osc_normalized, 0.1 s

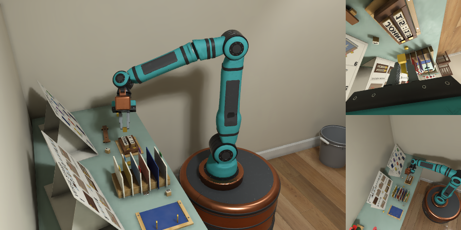R 602 -40 132, 25 64 -73, -94 35 -1, 19. Camera 983 1247 960, -38 -78 -50, -90 44 -1

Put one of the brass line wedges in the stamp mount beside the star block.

[0.005, 0.019, -0.087, 0.002, 0.007, 0.052, 1.00]
